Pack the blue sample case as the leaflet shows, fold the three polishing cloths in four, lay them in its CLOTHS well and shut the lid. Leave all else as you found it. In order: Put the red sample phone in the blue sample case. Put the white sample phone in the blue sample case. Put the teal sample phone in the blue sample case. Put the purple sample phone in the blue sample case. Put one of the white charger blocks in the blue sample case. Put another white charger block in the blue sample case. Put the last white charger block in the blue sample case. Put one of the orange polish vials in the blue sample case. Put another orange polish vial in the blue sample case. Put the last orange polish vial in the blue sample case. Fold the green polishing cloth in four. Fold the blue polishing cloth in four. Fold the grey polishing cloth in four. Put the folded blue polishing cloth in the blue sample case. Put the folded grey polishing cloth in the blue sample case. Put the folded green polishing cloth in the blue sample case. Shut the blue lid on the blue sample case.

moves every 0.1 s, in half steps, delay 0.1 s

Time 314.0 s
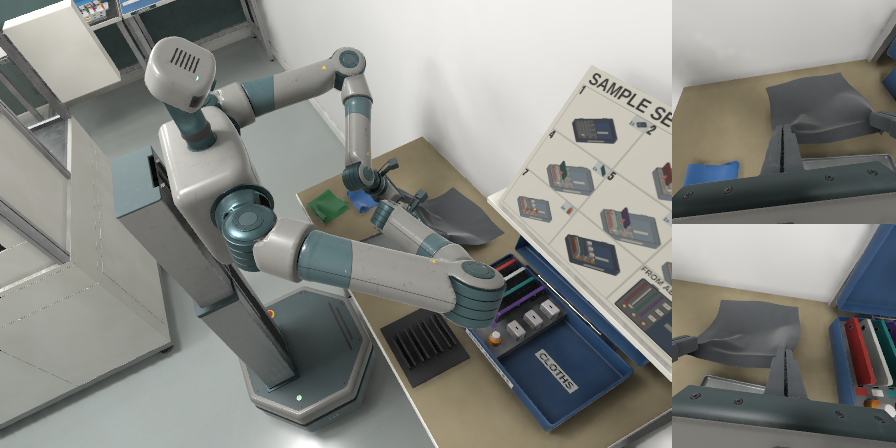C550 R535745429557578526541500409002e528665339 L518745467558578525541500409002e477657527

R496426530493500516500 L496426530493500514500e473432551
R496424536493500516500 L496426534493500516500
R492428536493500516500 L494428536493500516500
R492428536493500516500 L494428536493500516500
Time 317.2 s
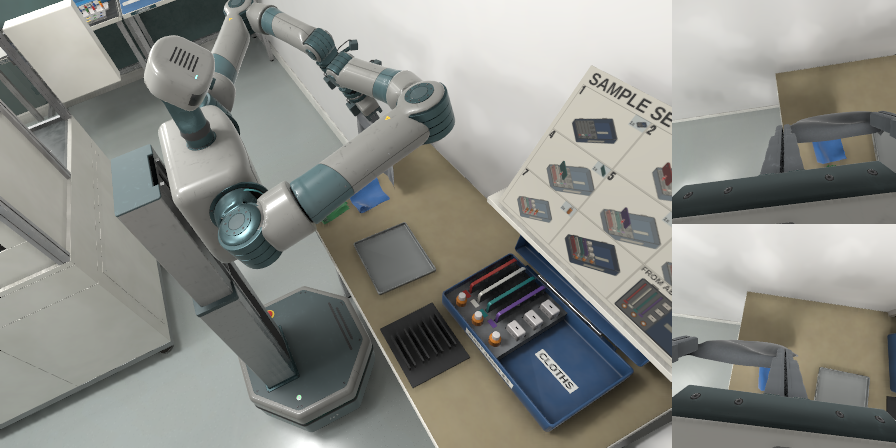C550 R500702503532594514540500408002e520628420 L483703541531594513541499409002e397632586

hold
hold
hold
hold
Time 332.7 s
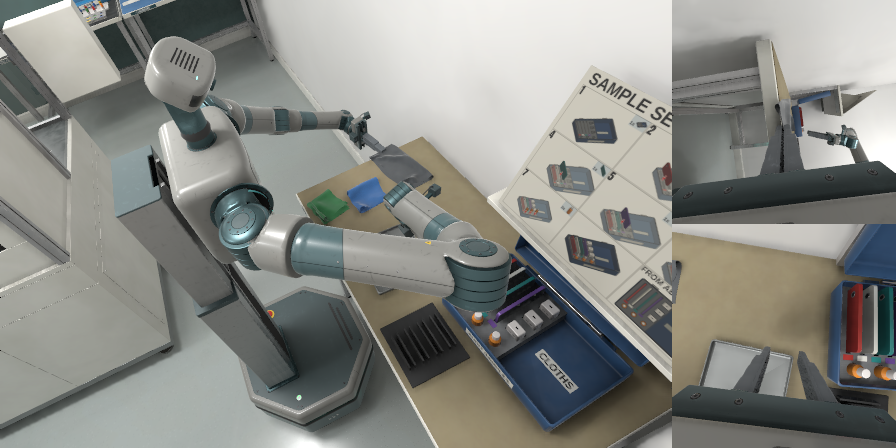C550 R525745420529595512541500409051e528647336 L499768554558507419504400495002e401719563

L500492494506500504500
L500488494510500506500e477494511
L500484494514500509500e469490514
L500480494517500511500e465482520
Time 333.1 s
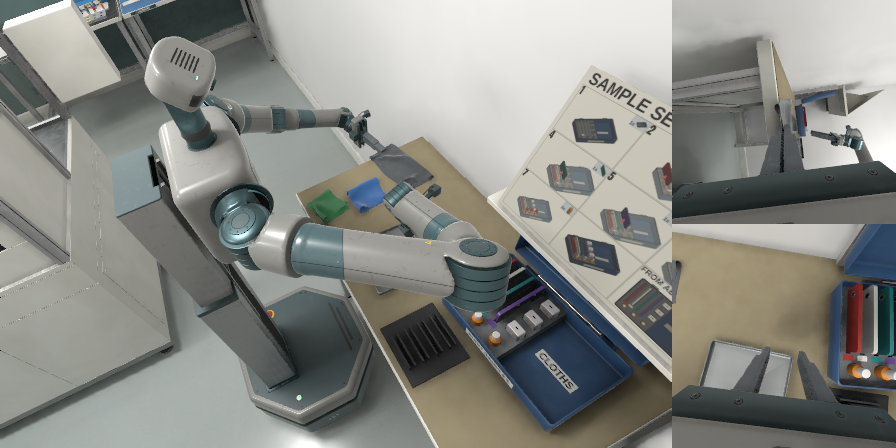C550 R525745420529595512541500409051e528647336 L499767554558512419507401490002e398718565

L500478494519498515500
L500476494523500515500
L498480496525500517500
L498484498525500517500
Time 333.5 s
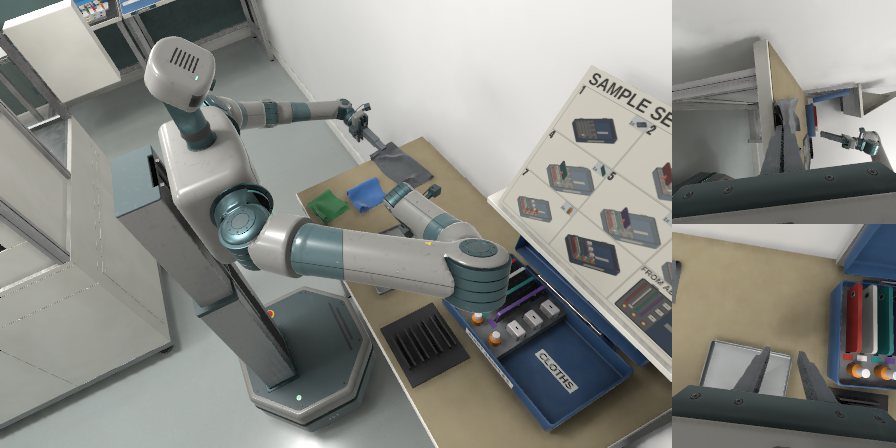C550 R525745419529595512541500409051e528647336 L499764553556527422516404478002e391714569

L500490498525500517500
L500494496525502517500
L500496494525502517500
L502496494525502515500
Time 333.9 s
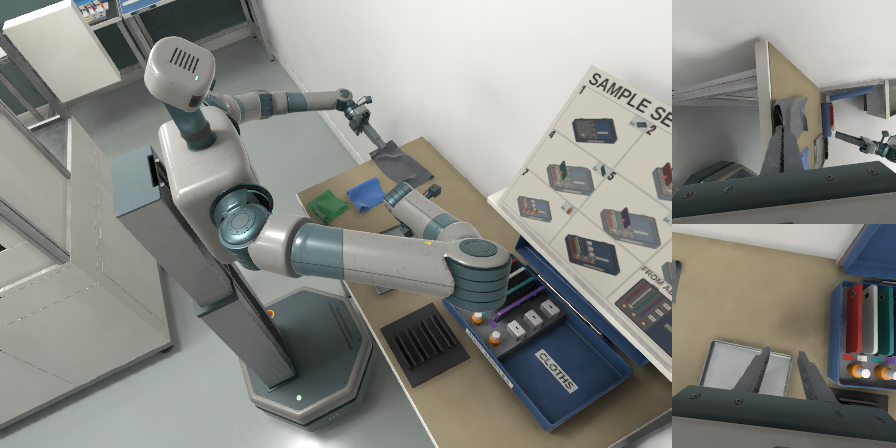C550 R525745420529595512541500409051e528647336 L499762552552544427525410464002e388707574

L500496494525502515500
L500496494525502517500
L500496494525502517500
L500496496525502517500
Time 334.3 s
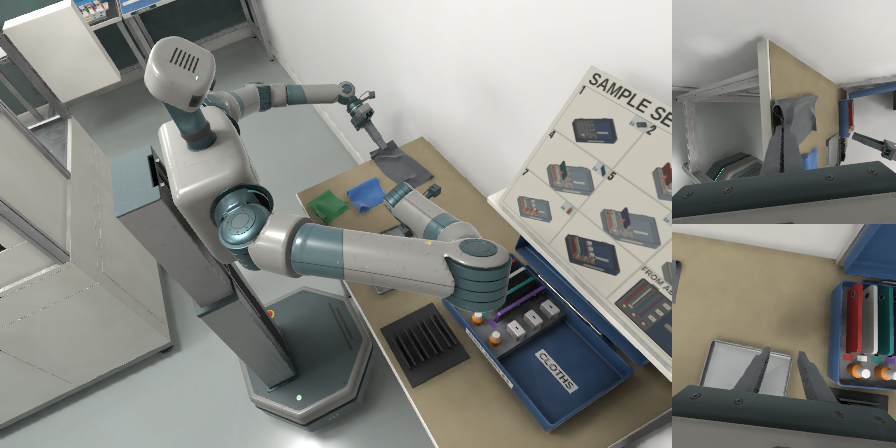C550 R525745420529595512541500409051e528647337 L500762551546559434533419451002e388700578

L500496496525502517500
L500496496525502517500e525462513
L500496496525502517500
L500494496525502517500
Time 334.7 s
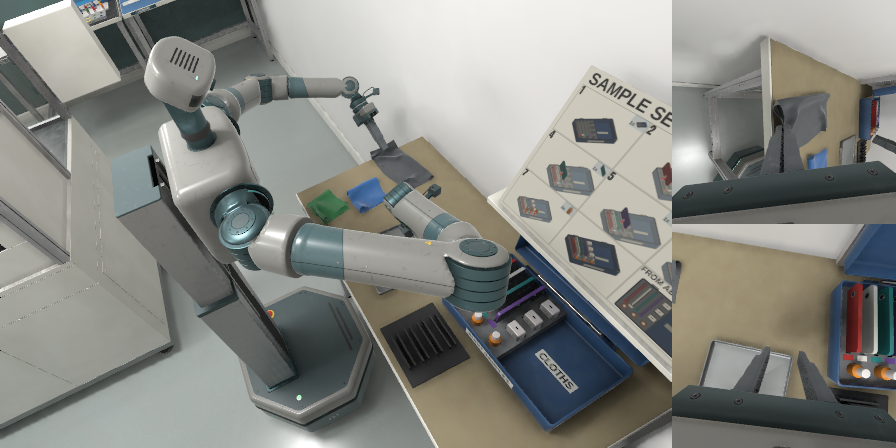C550 R525745420529595512541500409051e528647337 L500762551539573443541431440002e391694580

L500494496525502517500
L500494496525502515500
L500494496525502515500
L500494496525502517500
